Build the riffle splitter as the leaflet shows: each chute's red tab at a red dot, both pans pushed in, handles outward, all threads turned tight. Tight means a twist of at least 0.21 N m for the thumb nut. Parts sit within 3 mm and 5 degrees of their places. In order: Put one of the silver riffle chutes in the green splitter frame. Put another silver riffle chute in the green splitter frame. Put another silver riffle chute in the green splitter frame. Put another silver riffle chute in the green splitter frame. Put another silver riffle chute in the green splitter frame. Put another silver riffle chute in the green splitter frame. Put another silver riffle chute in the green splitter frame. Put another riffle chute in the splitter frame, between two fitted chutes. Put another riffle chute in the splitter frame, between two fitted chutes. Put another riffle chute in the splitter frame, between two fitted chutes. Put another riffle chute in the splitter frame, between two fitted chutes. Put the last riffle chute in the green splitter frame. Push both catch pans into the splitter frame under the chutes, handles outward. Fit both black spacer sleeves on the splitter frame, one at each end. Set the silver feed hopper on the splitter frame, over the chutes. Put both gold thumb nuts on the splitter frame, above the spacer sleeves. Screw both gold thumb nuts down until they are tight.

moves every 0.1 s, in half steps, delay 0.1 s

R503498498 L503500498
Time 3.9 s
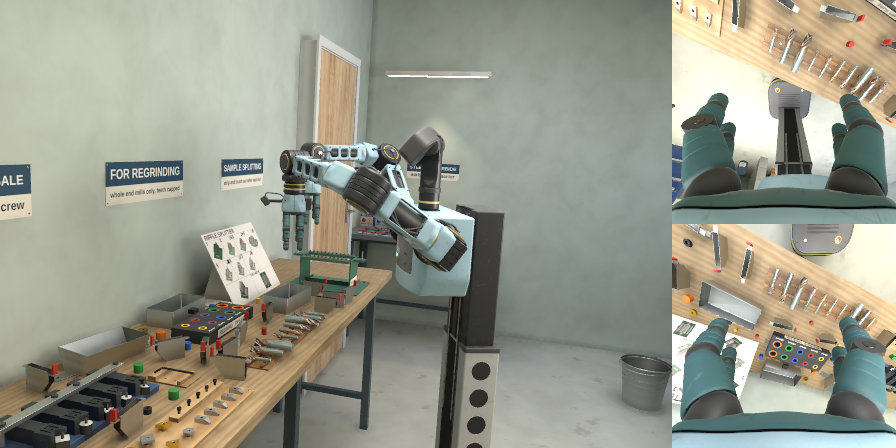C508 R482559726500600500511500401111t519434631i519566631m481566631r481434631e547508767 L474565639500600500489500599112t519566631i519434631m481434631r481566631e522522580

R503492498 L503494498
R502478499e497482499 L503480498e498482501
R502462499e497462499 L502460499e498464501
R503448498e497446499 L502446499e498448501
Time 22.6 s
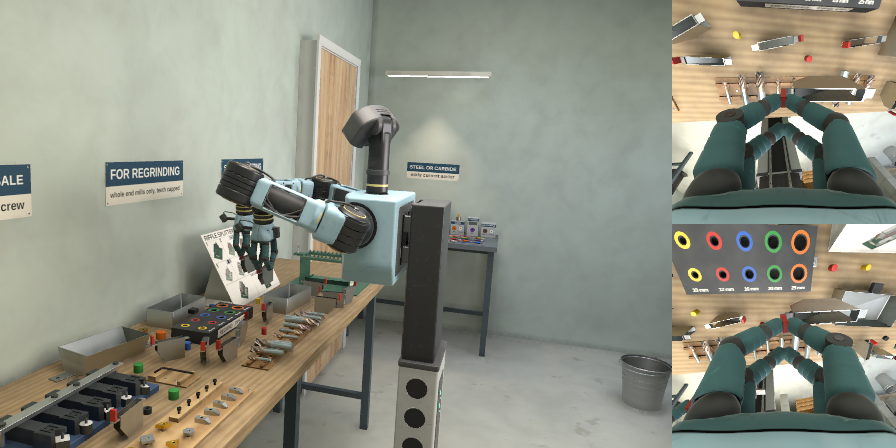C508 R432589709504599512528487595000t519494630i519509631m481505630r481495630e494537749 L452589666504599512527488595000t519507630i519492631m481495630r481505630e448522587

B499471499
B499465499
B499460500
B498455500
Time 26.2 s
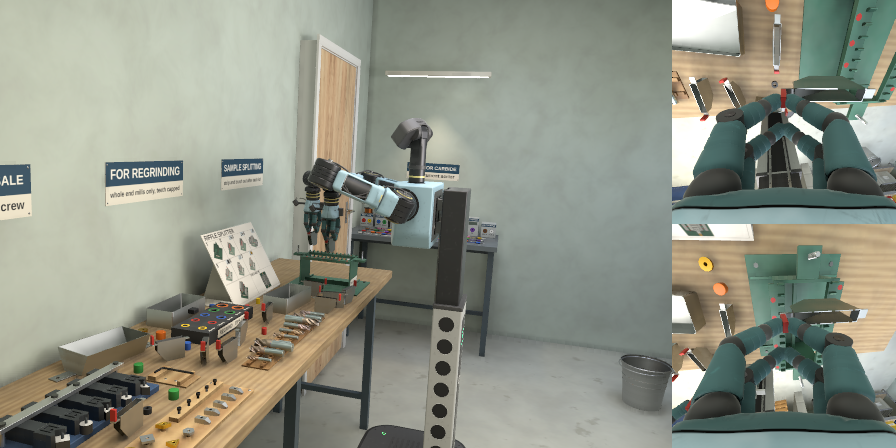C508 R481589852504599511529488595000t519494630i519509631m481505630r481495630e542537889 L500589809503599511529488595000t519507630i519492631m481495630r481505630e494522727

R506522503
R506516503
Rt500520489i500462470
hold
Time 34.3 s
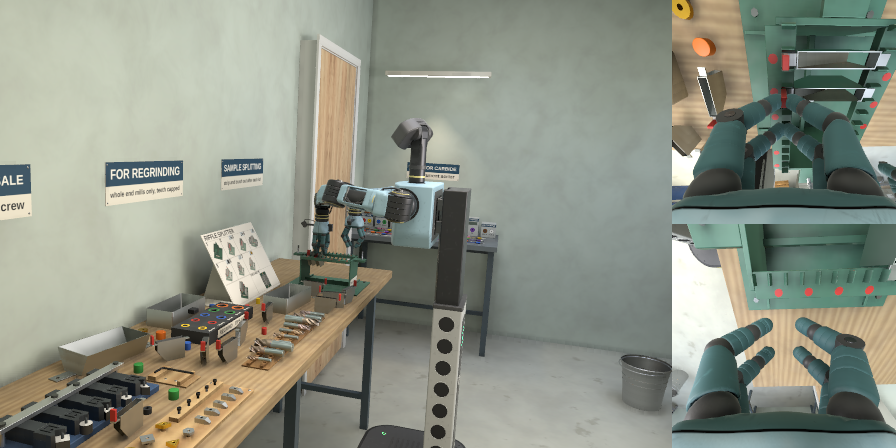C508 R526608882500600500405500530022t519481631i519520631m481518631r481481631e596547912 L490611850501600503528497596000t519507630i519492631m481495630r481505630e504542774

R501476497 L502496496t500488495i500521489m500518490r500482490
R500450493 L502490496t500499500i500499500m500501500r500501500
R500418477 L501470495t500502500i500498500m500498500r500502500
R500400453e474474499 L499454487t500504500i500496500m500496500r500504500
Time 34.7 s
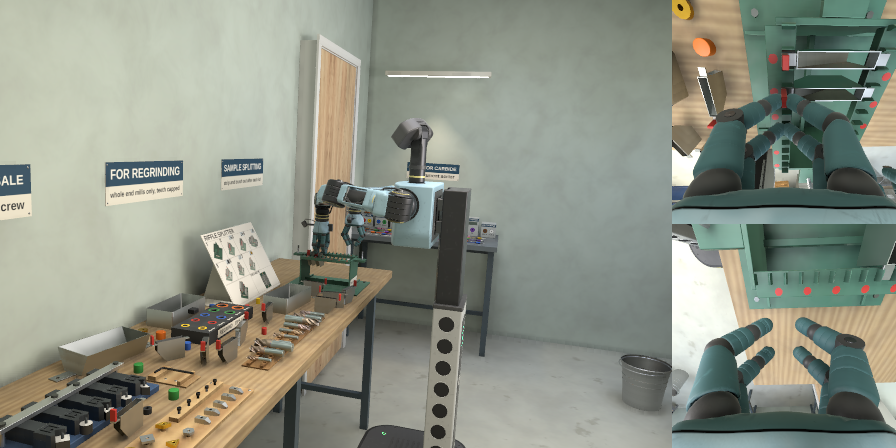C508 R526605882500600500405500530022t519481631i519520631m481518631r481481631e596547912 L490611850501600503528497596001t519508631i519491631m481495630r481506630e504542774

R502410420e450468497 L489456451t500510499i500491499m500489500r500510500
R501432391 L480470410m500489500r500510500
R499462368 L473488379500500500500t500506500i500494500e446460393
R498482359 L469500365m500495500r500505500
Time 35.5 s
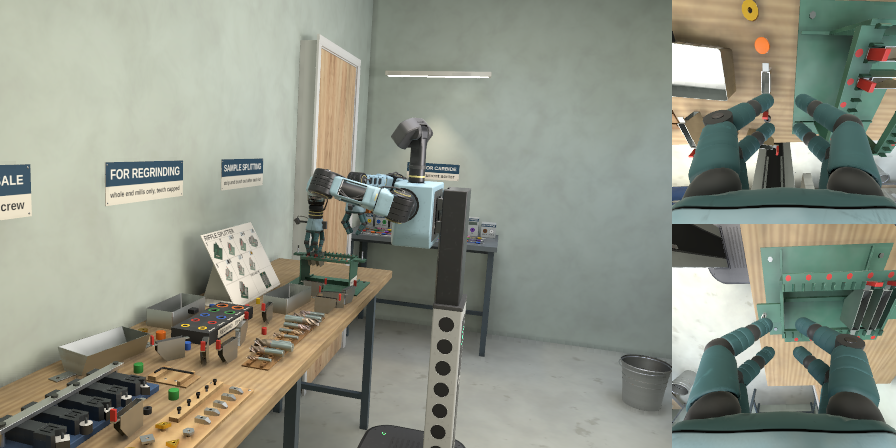C508 R525588845500600501405500530022t519481631i519520631m481518631r481481631e565537906 L482605818500600504529496596022t519519631i519482631m481481631r481519631e492530740

R501500356 L471510359
R503502355 L471510359e507496382
R501508356 L469510360497500499500
R502522362 L470510362
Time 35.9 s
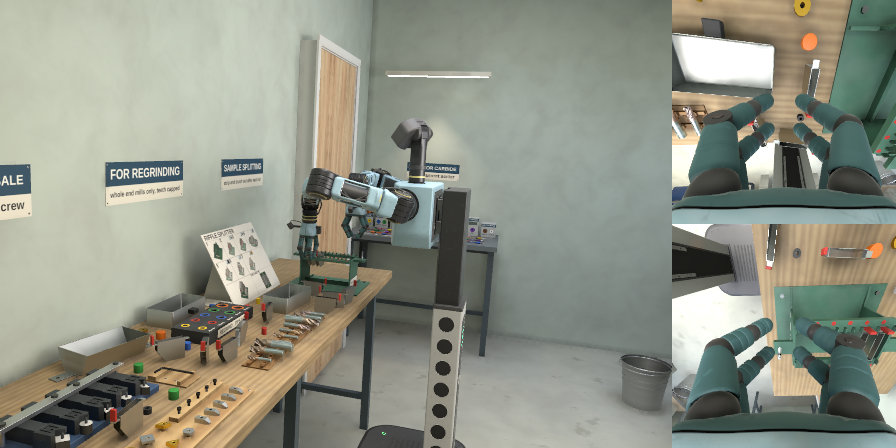C508 R525588824500600501405500530022t519481631i519520631m481518631r481481631e549533895 L478607798500600504529497596022t519519631i519482631m481481631r481519631e492530724

R502554381 L470510362497502499500
R503584406 L470510362
R502612441 L471510364
R502626468 L471510364e551516405
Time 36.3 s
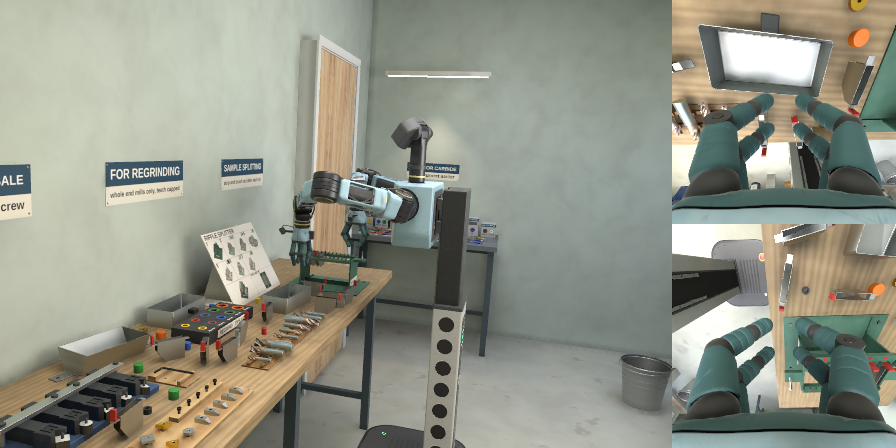C508 R525595803500600501405500530022t519481631i519520631m481518631r481481631e534534878 L472609774500600503530497595022t519519631i519482631m481481631r481519631e497531703

R503614489e485550483 L472510366496500500500
R503590498 L472510366496502500500e558530417
R505554501 L472510366e559542423
L470512362
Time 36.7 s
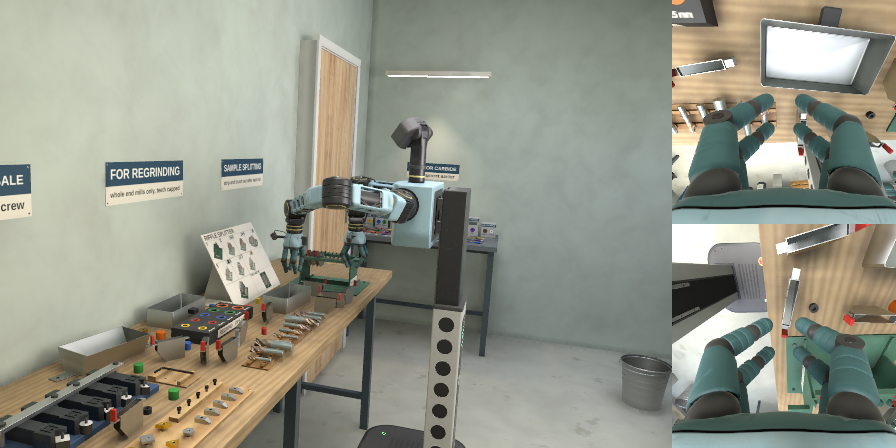C508 R525616799500600500405500530022t519481631i519520631m481518631r481481631e530544873 L466610748500600503530497595022t519519631i519482631m481481631r481519631e509537684

R503508501 L470510362
L470510362
L471510364
L470510362496502500500
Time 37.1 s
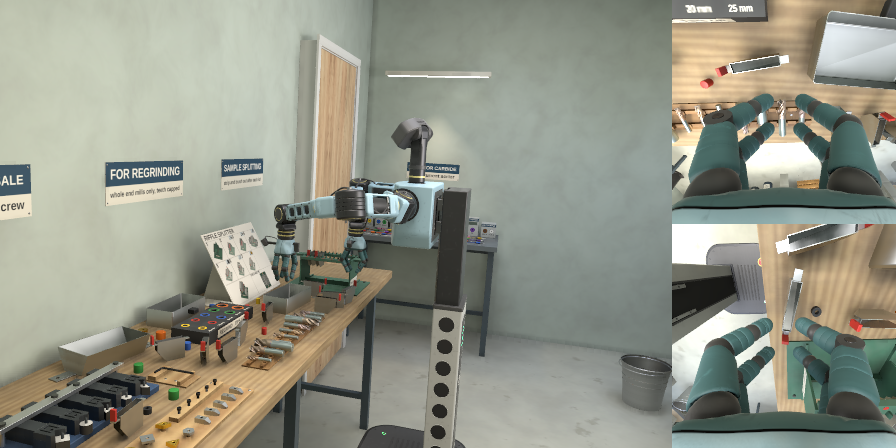C508 R525618798500600500405500530022t519481631i519520631m481518631r481481631e530545873 L461612728500600503531497595022t519519631i519482631m481481631r481519631e517542676

L470510362
L470510362
L470510362
L471508364
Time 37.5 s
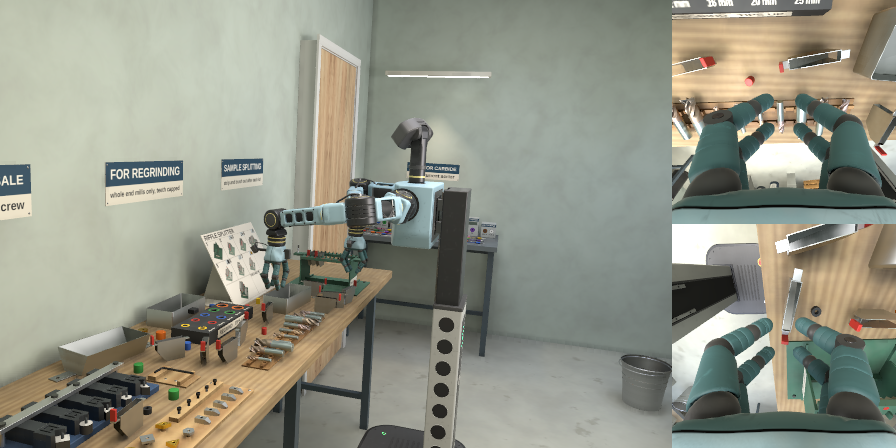C508 R525618798500600500405500530022t519481631i519520631m481518631r481481631e530545873 L456614705500600502531498595022t519519631i519482631m481481631r481519631e524545671

L471508364
L471508364497502502500
L470510362
L472508366
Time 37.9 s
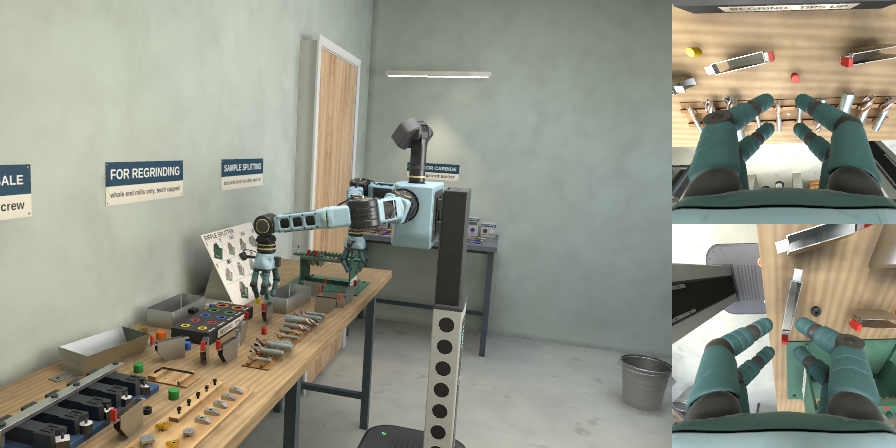C508 R525618798500600500405500530022t519481631i519520631m481518631r481481631e530545873 L450616679500600502532498595022t519519631i519482631m481481631r481519631e525546671

L476506384
L481504412
L490500448
hold
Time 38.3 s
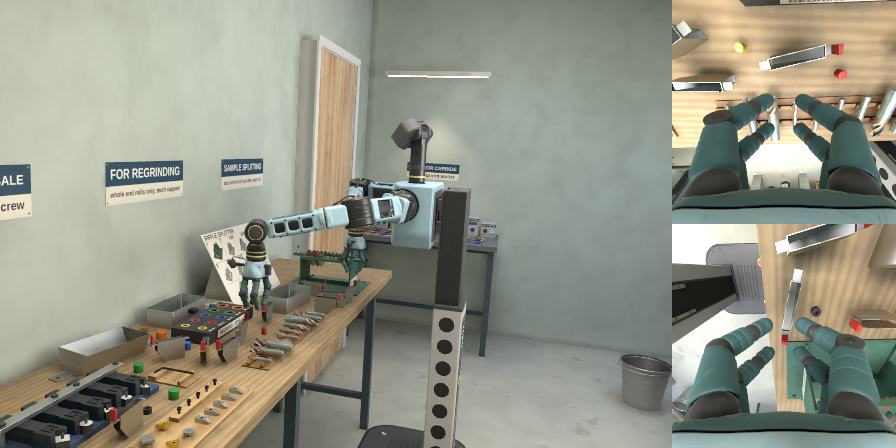C508 R525618798500600500405500530022t519481631i519520631m481518631r481481631e531545873 L446617661500600502532498595022t519519631i519482631m481481631r481519631e520546673

L500498493
hold
L503498501
hold
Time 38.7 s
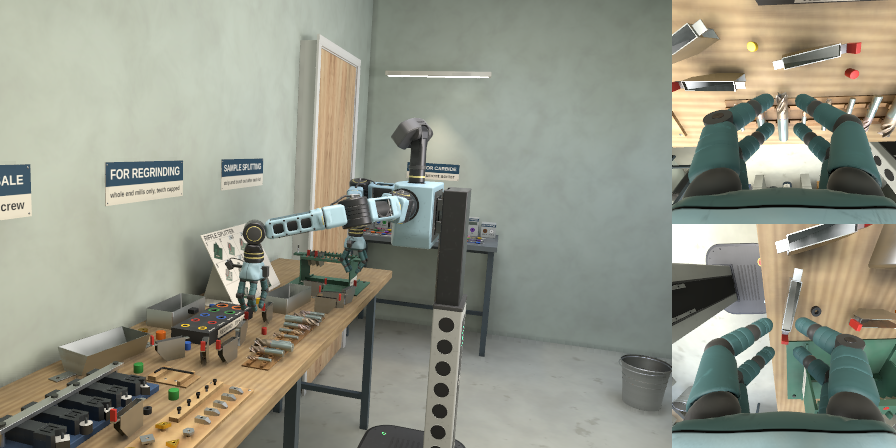C508 R525618799500600500405500530022t519481631i519520631m481518631r481481631e531545873 L445618658500600501532499595022t519519631i519482631m481481631r481519631e519546674

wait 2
R505500504 L505498504
L506498506
R503500505
hold
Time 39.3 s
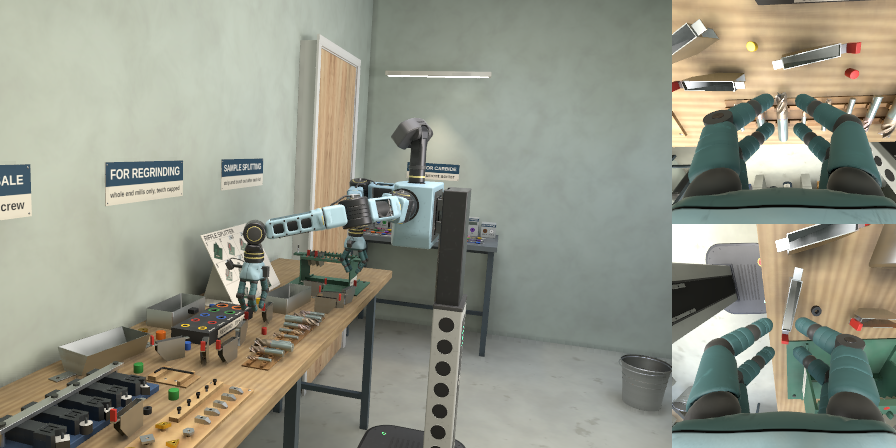C508 R525618799500600500405500530022t519481631i519520631m481518631r481481631e531545873 L445618659500600500532500595022t519519631i519482631m481481631r481519631e519546674

hold
hold
B500501500
B500507500
B500518500
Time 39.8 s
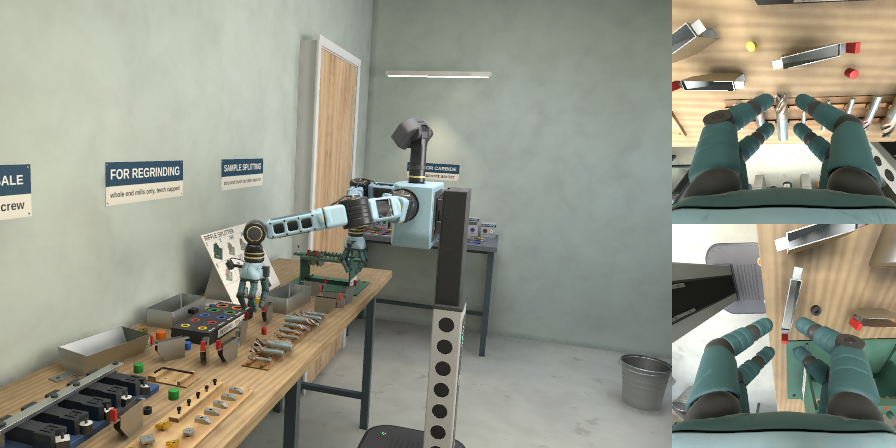C508 R525618799500600500405500530022t519481631i519520631m481518631r481481631e531545873 L445617659500600500532500595022t519519631i519482631m481481631r481519631e519546674

B499530500
L500504493500500500500 B499540500
B499547500
B499551500
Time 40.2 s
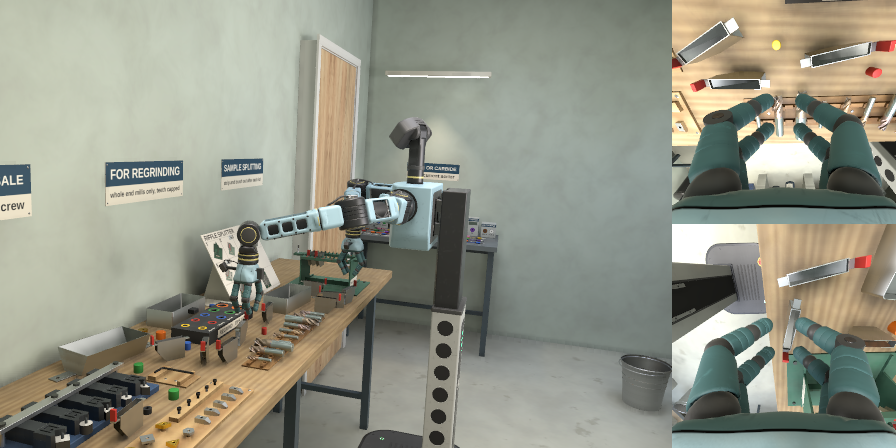C508 R520618783500600500405500530022t519481631i519520631m481518631r481481631e526545857 L441617643499600500532500595022t519519631i519482631m481481631r481519631e515546658

B498550500
B498547500
B499540500
B500531500
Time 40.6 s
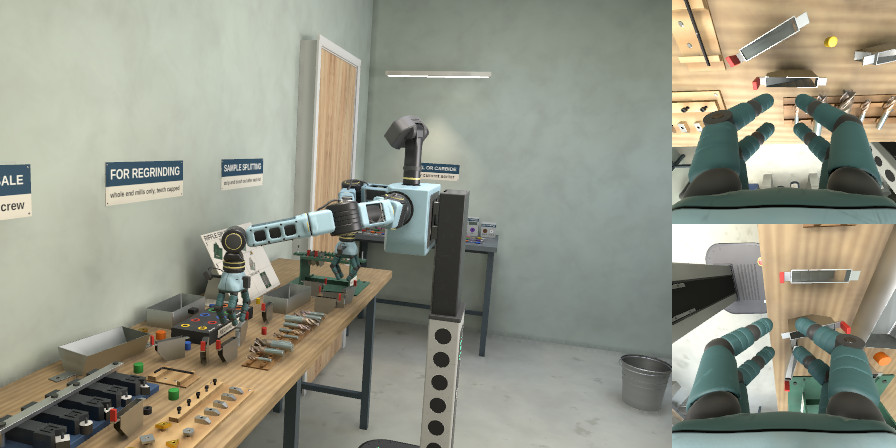C508 R515618765500600500405500530022t519481631i519520631m481518631r481481631e522545842 L436618624500600500532500595022t519519631i519482631m481481631r481519631e511546642

B500520500
hold
hold
hold
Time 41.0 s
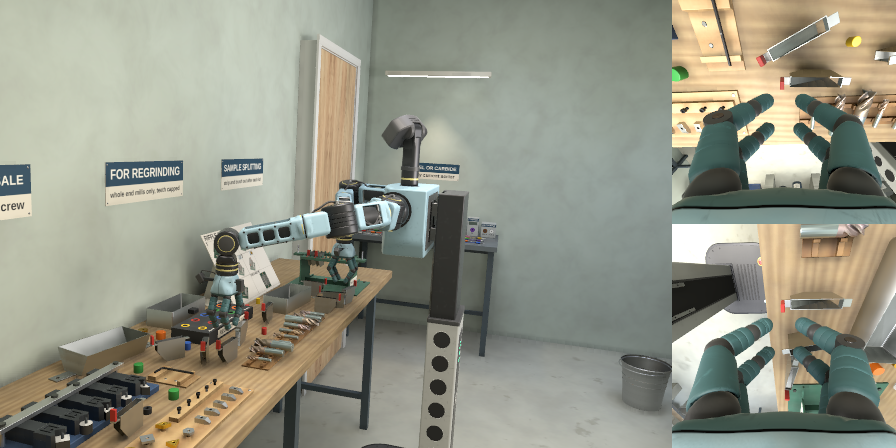C508 R513618758500600500405500530022t519481631i519520631m481518631r481481631e519545833 L433618618500600500532500595022t519519631i519482631m481481631r481519631e508546633

hold
hold
hold
hold
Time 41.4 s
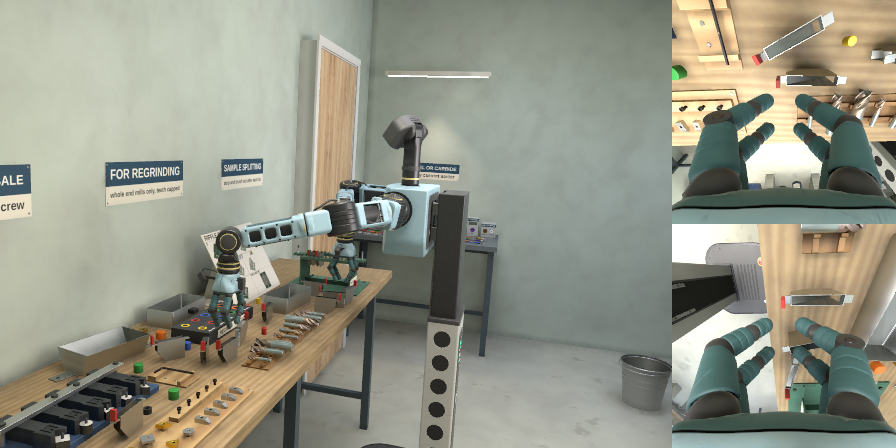C508 R513618759500600500405500530022t519481631i519520631m481518631r481481631e519545833 L434618618500600500532500595022t519519631i519482631m481481631r481519631e508546633

hold
hold
hold
hold
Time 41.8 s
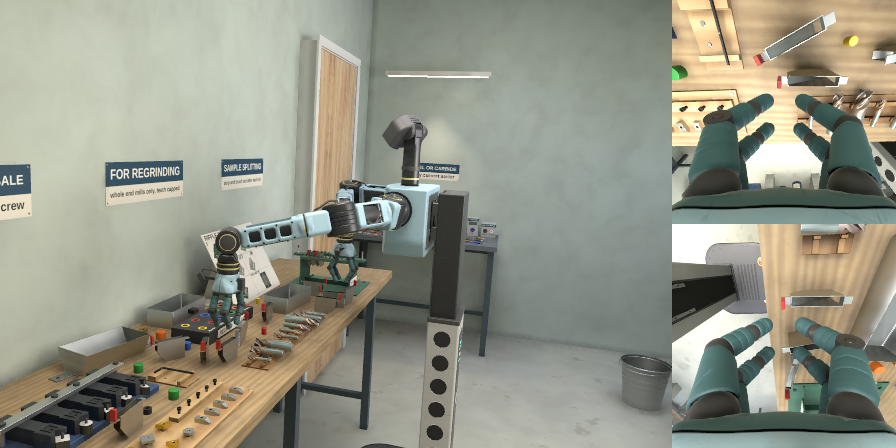C508 R513618759500600500405500530022t519481631i519520631m481518631r481481631e519545833 L434617618499600500532500595022t519519631i519482631m481481631r481519631e508546633

hold
R501516497 L501516497
R502534496 L501532495
R503546494 L500546493
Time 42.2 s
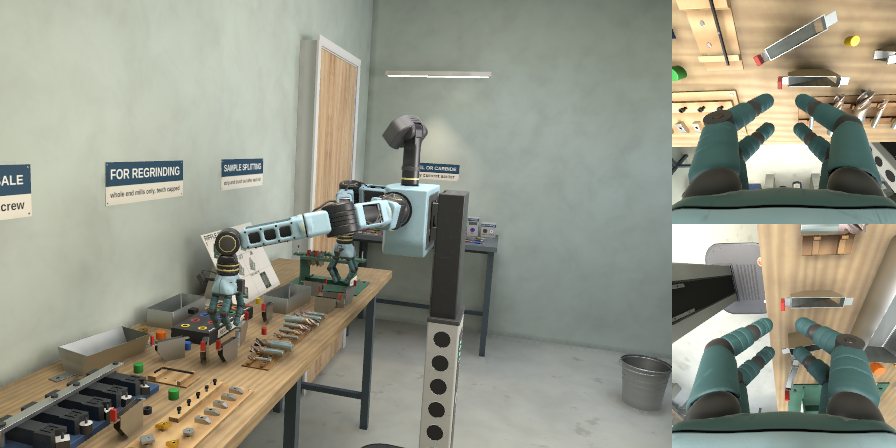C508 R513620758500600500405500530022t519481631i519520631m481518631r481481631e519546832 L434620618500600500532500595022t519519631i519482631m481481631r481519631e507547634

R500546493 L500546493
R501532495 L500532496
hold
L504502502
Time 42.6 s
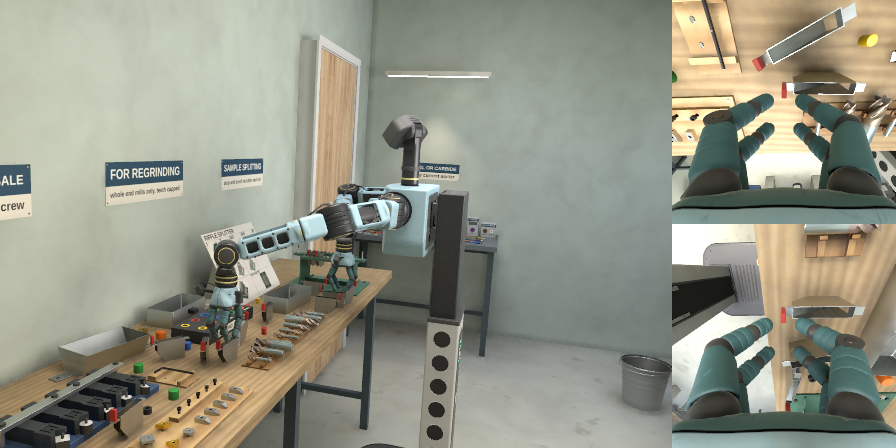C508 R513626757500600500405500530022t519481631i519520631m481518631r481481631e518549830 L433626617500600500532500595022t519519631i519482631m481481631r481519631e505549635

R504502502
hold
hold
R503518501t500504501i500494500m500495500r500505500 L503518501t500495500i500504500m500504500r500496500
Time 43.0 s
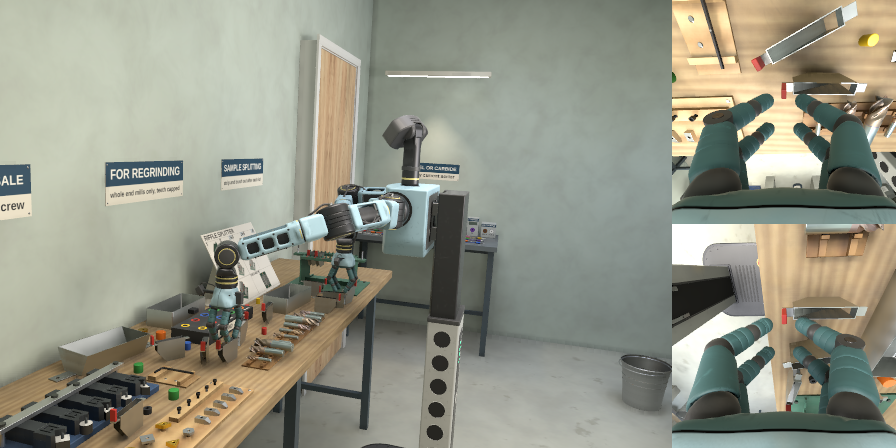C508 R513627757500600500405500530022t519481631i519520631m481518631r481481631e518550830 L433627617499600500532500595022t519519631i519482631m481481631r481519631e505549635

R504534502 L503534501
R504534502t500504500i500494500m500495500r500505500 L503532501t500495500i500504500m500504500
Rt500506500i500494500m500494500r500505500 Lt500495500i500504500m500504500r500496500
Rt500506500i500494500m500495500r500505500 Lt500495500i500504500m500504500r500496500
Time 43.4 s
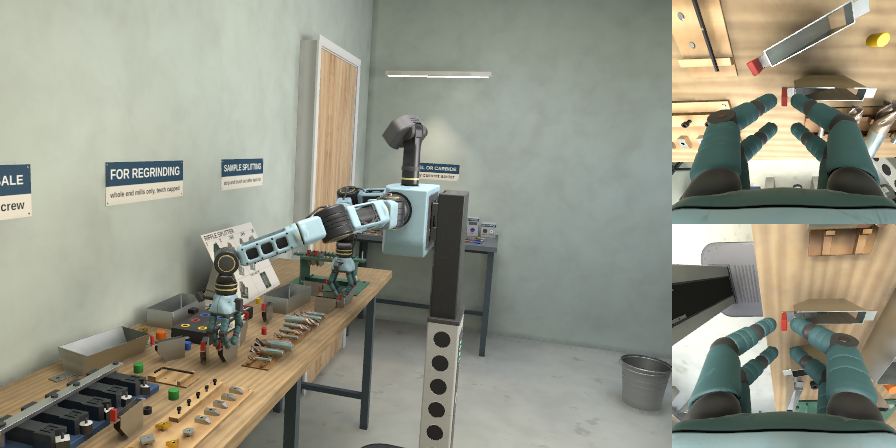C508 R513631757500600500405500530012t519485631i519514631m481514631r481486631e518552830 L433631617500600500532500595012t519514631i519485631m481485631r481516631e503550637

Rt500505500i500494500m500495500r500505500 L504498502t500495500i500504500m500504500
Rt500506500i500494500m500494500r500505500 Lt500495500i500504500m500504500r500496500
Rt500501500i500499500m500495500r500505500 Lt500495500i500504500m500504500r500496500
Rt500502499i500497498m500499499r500501499 Lt500501500i500499500m500504500
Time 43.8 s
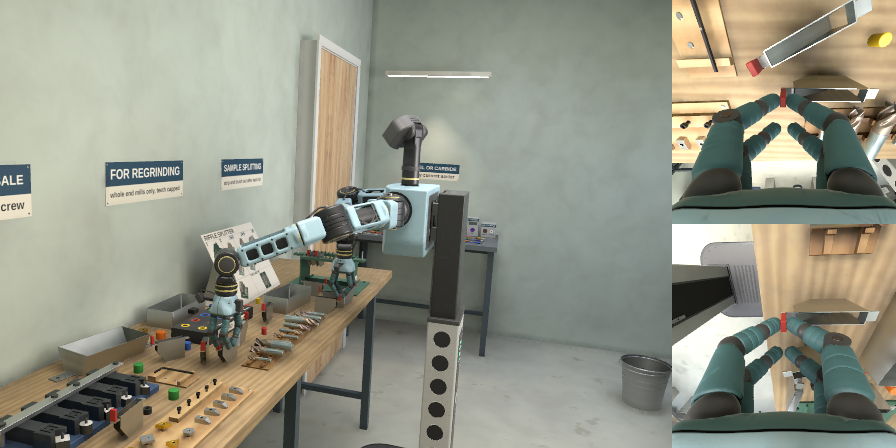C508 R513632757500600500405500530002t519490632i519510632m481507631r481491631e518552830 L433632617499600500532500595004t519509631i519489631m481490631r481511631e503550637

Rt500511494i500482491m500486492r500514492 Lt500501500m500504501r500496501
R503496501t500520489i500469481m500473482r500527483 L504494502m500504500r500496500
R503488501t500525484i500462472m500466474r500534474 L504486502m500504500r500496500
R504472502i500463473m500468476r500533476 L504468502t500493497i500509496m500508496r500493496
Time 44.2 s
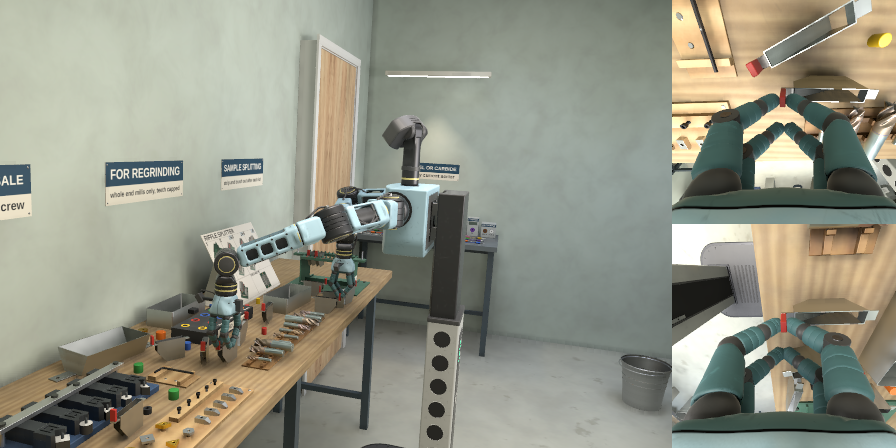C508 R513631757500600500405500530000t519492631i519508631m481505630r481495630e518552830 L433631617500600500532500595006t519509632i519488631m481493631r481508631e503550637

R504452502t500524486r500532476 L504448502t500484492i500524489m500521488r500479488
R503422505t500523486 L507418512t500476486i500534478m500532476r500468477
R501396513500506500500 L512400528t500476485i500535476m500534474r500466475
R499388533501516502500 L520410562502500499500r500467475
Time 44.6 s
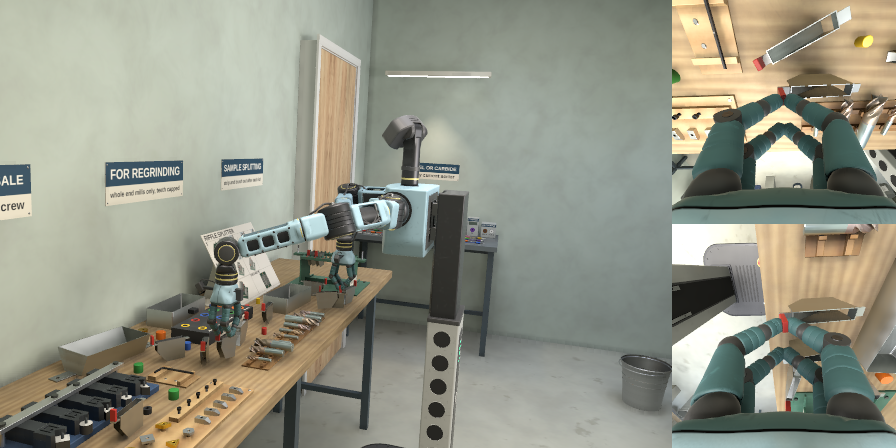C508 R513622757500600500405500531000t519493630i519508631m481504630r481495630e518548831 L433622618499600500532500595000t519507631i519491630m481496630r481505630e506548635

R493396560501528502500 L530436594i500533477
R489418588502542503500 L537462618t500476485
R485438609502552503500 L538476628503498498500
R483454621504560502500 L539480633
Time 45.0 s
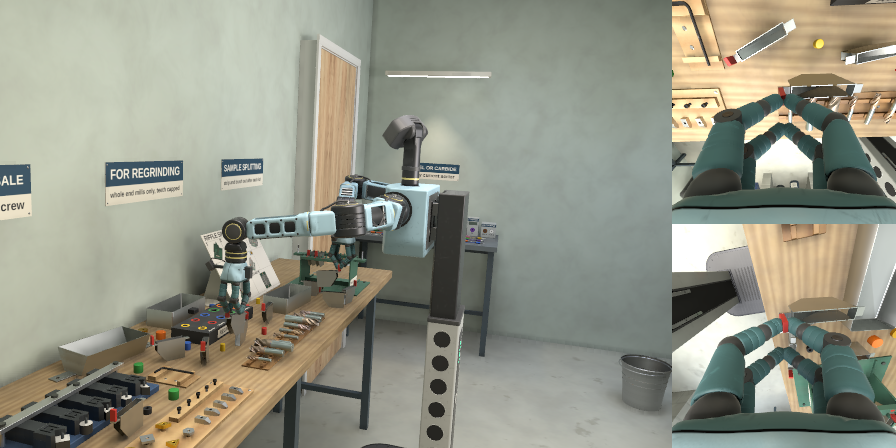C508 R512605768498600500412499547000t519493630i519508631m481504630r481495630e524540841 L438612633499600500532500595000t519507630i519491630m481496630r481505630e513546630

R482460624504562502500 L540482632
R483464626506562503500 L540484632505500497500
R483466626506562503500e588488567 L539484630
R483466626506562503500e590486558 L539484630
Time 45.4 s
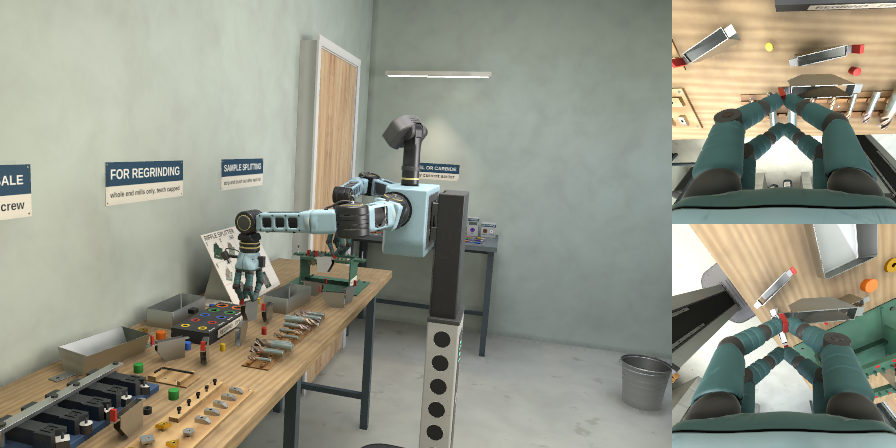C508 R508598791497600503437496577000t519493630i519508631m481504630r481495630e542536859 L444608658500600502532498595000t519507630i519491630m481496630r481505630e515546629

R483466626505564501500t500522487i500463471 L539484633503498498500e475488517
R483466626505564501500 L540484632505498497500e468484521
R482466627505564501500 L539484633e458476527
R482466627505562501500 L540484632
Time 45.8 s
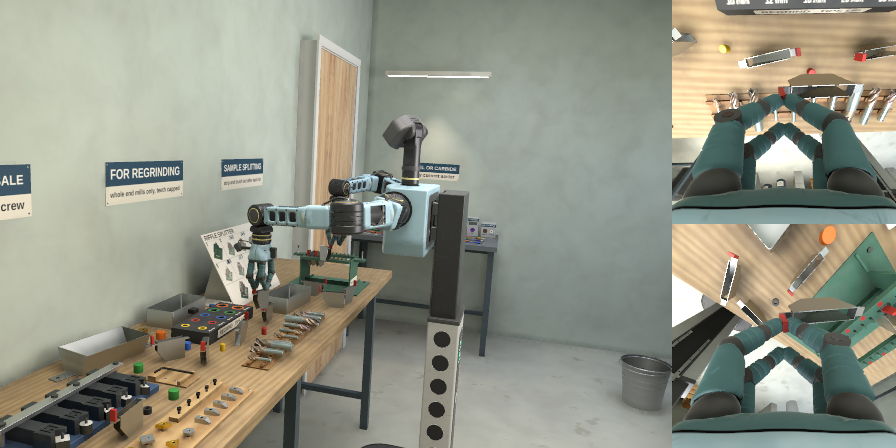C508 R505593810498600506465494593000t519493630i519508631m481504630r481495630e553535865 L449606677501600503531497595000t519507630i519491630m481496630r481505630e512545631

R482466627507562500500 L540484632504500500500
R482466627507562500500 L540484632
R483470626507562500500 L540484632506498499500
R486490618507558500500 L539486630
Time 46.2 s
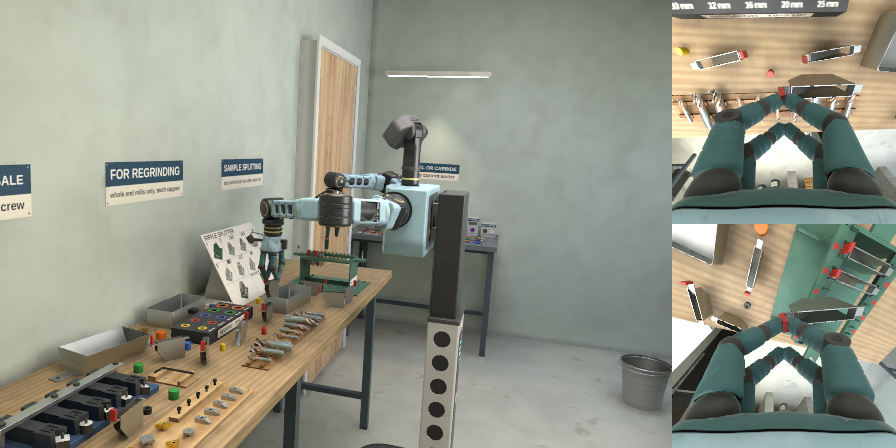C508 R501587831500600509500491600000t519493630i519508631m481504630r481495630e564536869 L455603699501600504531496595000t519507630i519491630m481496630r481505630e504541636

R488514602506550499500 L540486632505498497500
R492532570506534499500 L540486632e437470579
R496538537504518500500 L540484627505500497500
R498530513 L534486610
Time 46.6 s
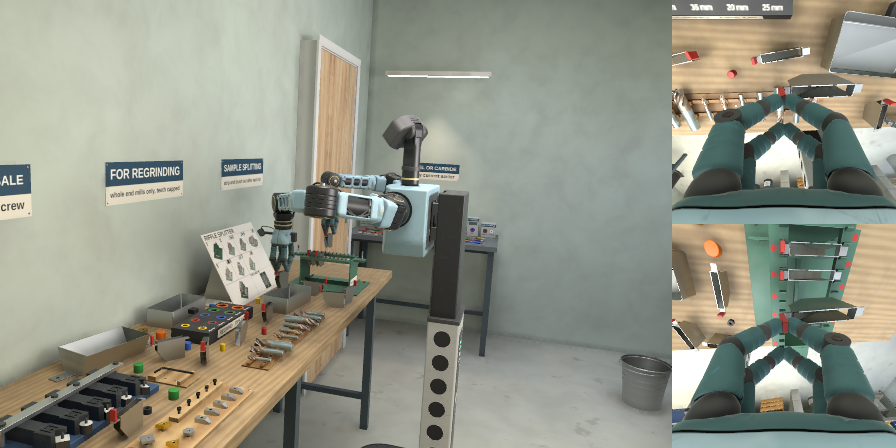C508 R499589847504599511526489596000t519493630i519508631m481504630r481495630e568538870 L462601722501600505530494595000t519507630i519491630m481496630r481505630e494537647

R503520501 L528490583
R503508498 L519496552
R503502498
hold
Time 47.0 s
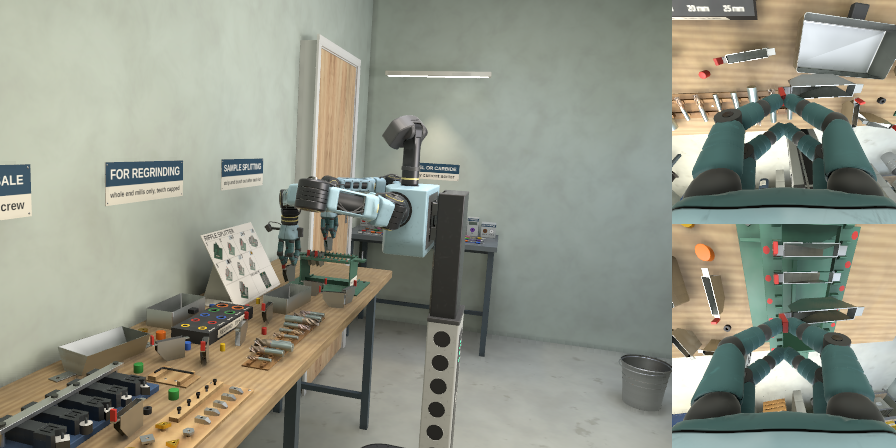C508 R499593848503599511528488595000t519493630i519508631m481504630r481495630e568539870 L465599735502600507530493595000t519507630i519491630m481496630r481505630e487534658

Rt500521488i500462470
L503498498503500501500
hold
hold
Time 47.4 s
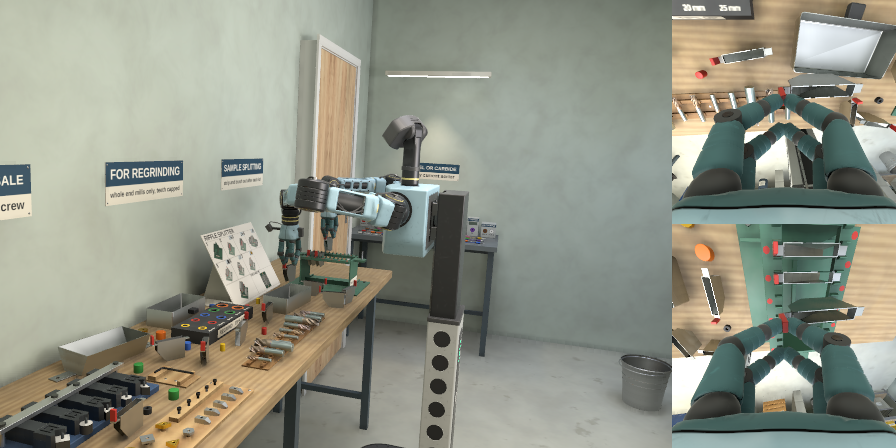C508 R499593848503599512528488595000t519493630i519508631m481504630r481495630e568539870 L466599736502600508530492595000t519507630i519491630m481496630r481505630e487534659

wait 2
L501500497
R502498496 L500500496
L500500496
L500500496
hold
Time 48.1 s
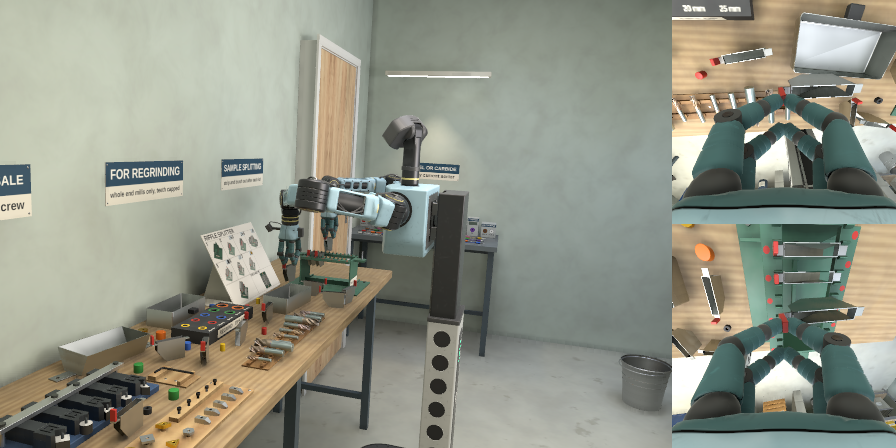C508 R499593848503599512528488595000t519493630i519508631m481504630r481495630e568539870 L466599736502600508530492595000t519507630i519491630m481496630r481505630e487534658

R501498497
hold
hold
R500500493506502499500
R500504488512502497500
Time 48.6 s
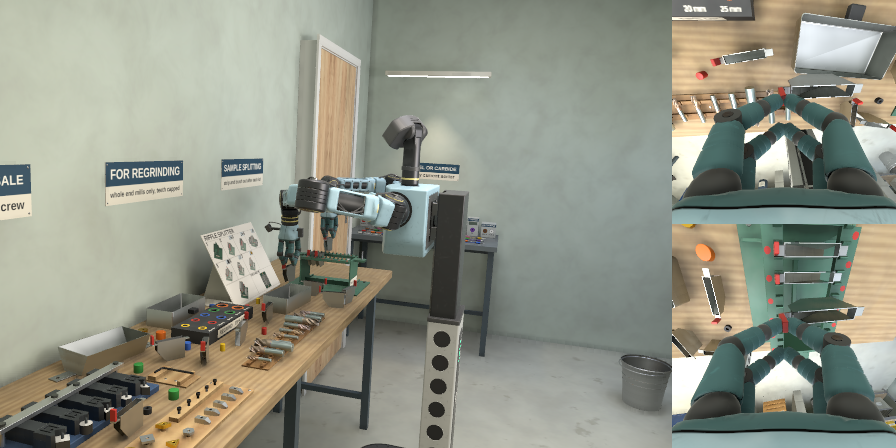C508 R499593847503599512528488595000t519493630i519508631m481504630r481495630e568539870 L465600735502600508530492595000t519507630i519491630m481496630r481505630e487534658

R500506488512502497500
R500508493
R501514497
R502520499t500521489i500461469
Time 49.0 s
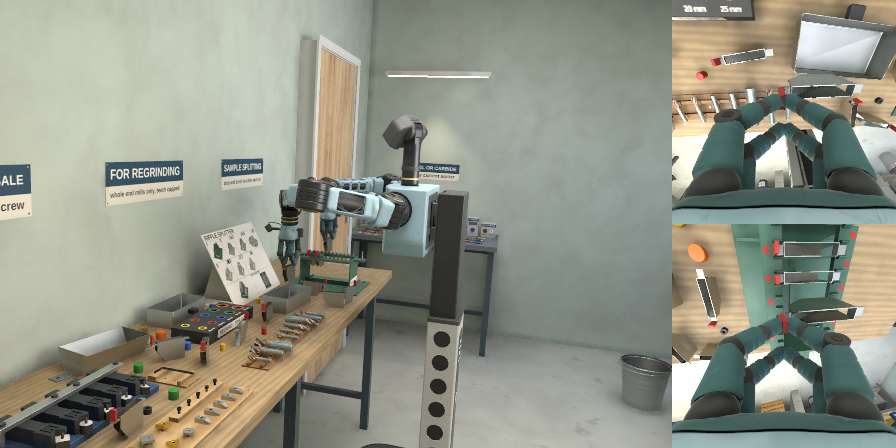C508 R498594846505598517529482594000t519493630i519508631m481504630r481495630e565539869 L465600735502600508530492595000t519507630i519491630m481496630r481505630e487534658

R503530501
R503538501
R504546502e495506499
R504548502
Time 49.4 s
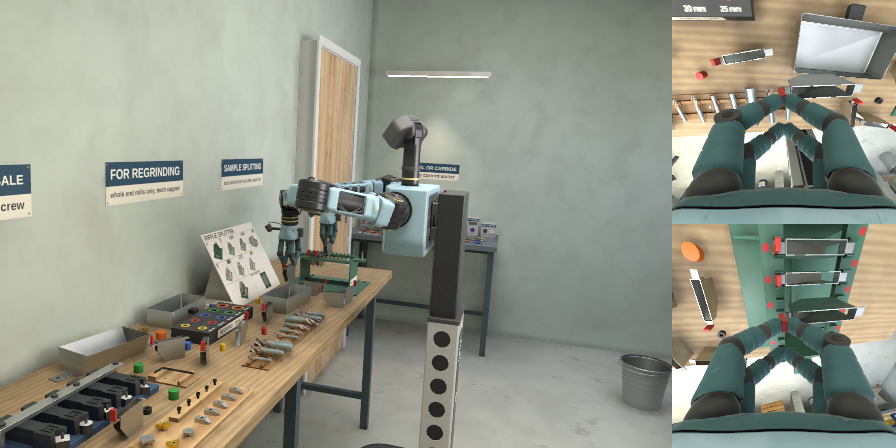C508 R498600847505598517529482594000t519493630i519508631m481504630r481495630e565540869 L465599735502600508530492595000t519507630i519491630m481496630r481505630e487534658

R504552502
R503552501
R503544501
R502532499
